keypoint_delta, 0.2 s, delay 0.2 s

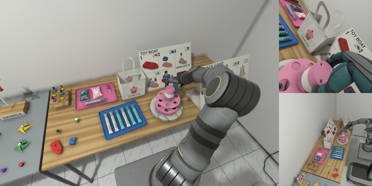R 187 589 552, 0 100 1, -57 -1 82, 51, tips 12 7 105, 18 71 106, 3 70 105. Base. Camera 776, 0 75 66, 100 0 0

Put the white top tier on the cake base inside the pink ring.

R498501499493500513510500489t501521497i498485498m500492499 B500500500
